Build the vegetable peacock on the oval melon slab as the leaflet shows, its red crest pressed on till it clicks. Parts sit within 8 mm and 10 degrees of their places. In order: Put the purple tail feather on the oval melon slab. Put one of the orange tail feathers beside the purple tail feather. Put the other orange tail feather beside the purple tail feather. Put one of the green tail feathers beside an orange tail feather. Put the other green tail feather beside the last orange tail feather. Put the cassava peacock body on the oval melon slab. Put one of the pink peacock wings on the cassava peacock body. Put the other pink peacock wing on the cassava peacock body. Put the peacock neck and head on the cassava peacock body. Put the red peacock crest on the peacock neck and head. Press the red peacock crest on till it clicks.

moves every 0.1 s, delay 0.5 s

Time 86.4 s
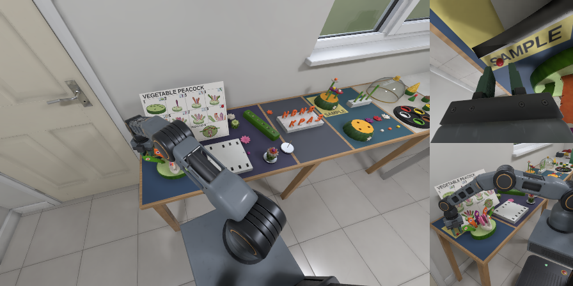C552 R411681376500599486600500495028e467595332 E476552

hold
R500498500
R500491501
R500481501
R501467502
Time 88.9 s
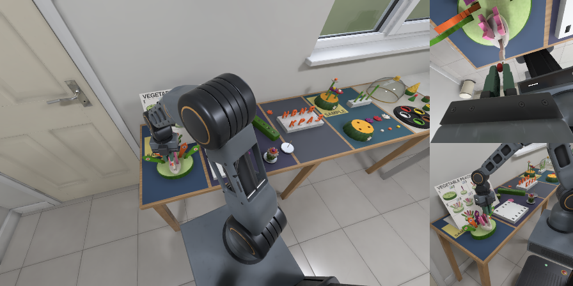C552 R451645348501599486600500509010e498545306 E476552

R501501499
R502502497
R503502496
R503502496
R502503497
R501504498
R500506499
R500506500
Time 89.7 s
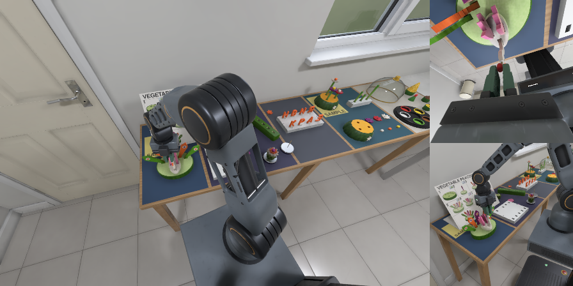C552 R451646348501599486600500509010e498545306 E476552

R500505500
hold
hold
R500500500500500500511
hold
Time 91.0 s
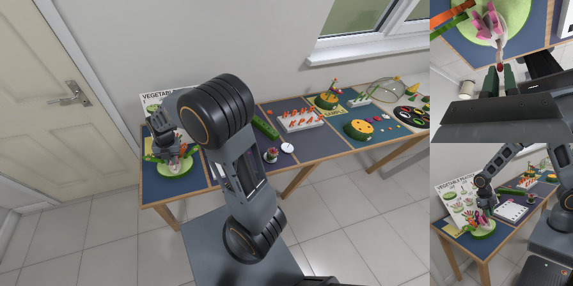C552 R452649346501599486600500509013e498546307 E476552

R499493509509500501500
R499495506507500501500
hold
R500499501
R500499500500500500485
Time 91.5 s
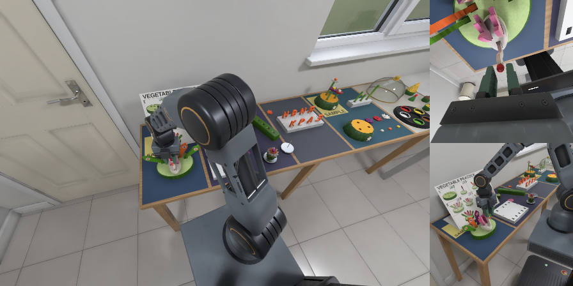C552 R452648348501600491600500509021e498545306 E476552

R500500500
hold
hold
hold
hold
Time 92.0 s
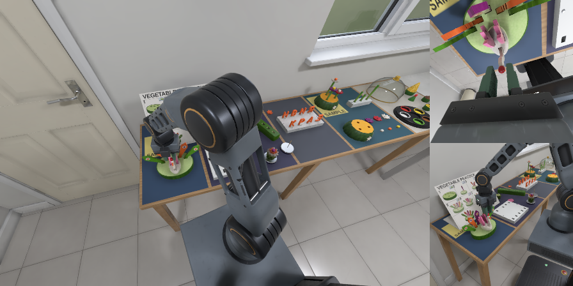C552 R452646350500600500600500509021e500544304 E476552

hold
R500502500
R500506500
R500508500
R500507500
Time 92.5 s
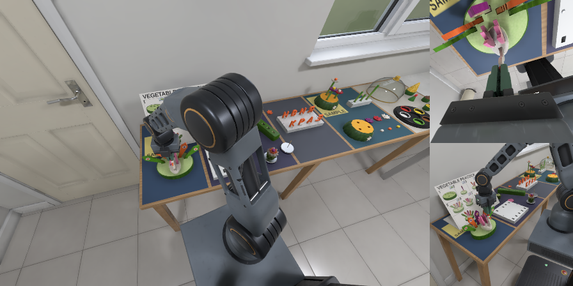C552 R452646350500600500600500509002e500544304 E476552

R501507500
R501508500
hold
hold
R500503500
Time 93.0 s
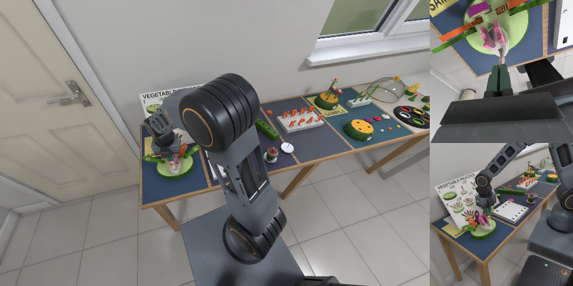C552 R451648351500600500600500509002e499544305 E476552

R501497499
R500495500
R500496500
hold
hold
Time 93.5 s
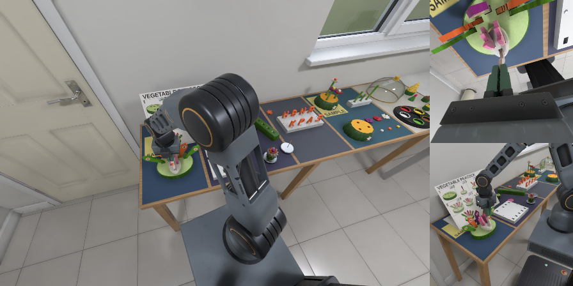C552 R451648351499600500600501509002e499545305 E476552

R500491499500500500540
R500482497500500500540
R501471489500500500540
R502465480500500500540
R503469469500500500540
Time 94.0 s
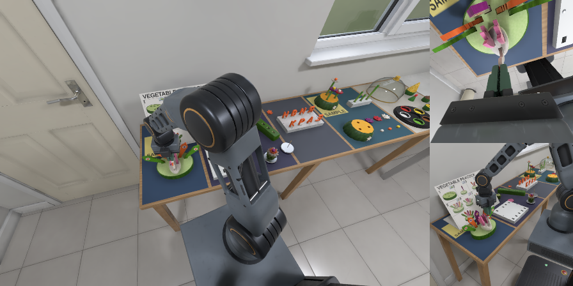C552 R452646350500600500600500509002e499544304 E476552

R504478462500500499540
R503485467500500499540
R502491478499500500540
R501496490499500500540
R500499497500500500535
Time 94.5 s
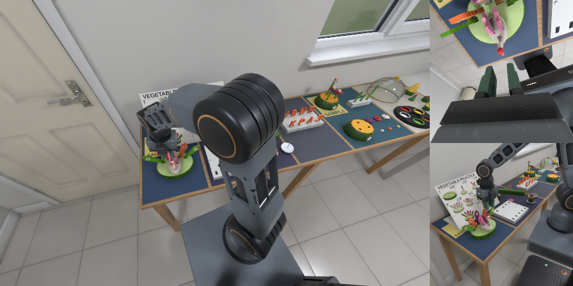C552 R452635346500600500600500509023e505540297 E476552

hold
hold
hold
hold
hold
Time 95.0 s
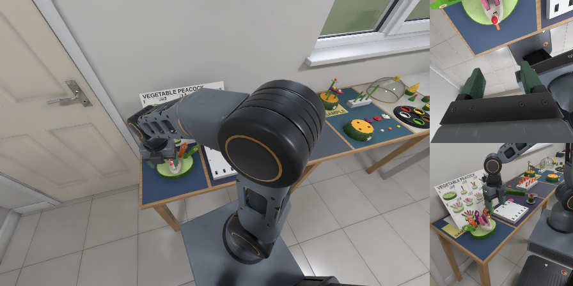C552 R453627332500600500600500508073e513537288 E476552

hold
hold
hold
hold
hold
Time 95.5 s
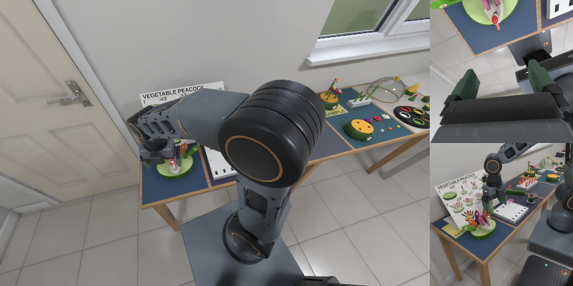C552 R453627332500600500600500509094e514537288 E476552

hold
hold
hold
hold
hold
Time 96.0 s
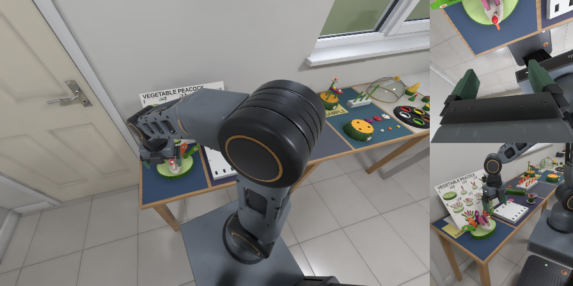C552 R453627332500600500600500509094e513537288 E476552

done
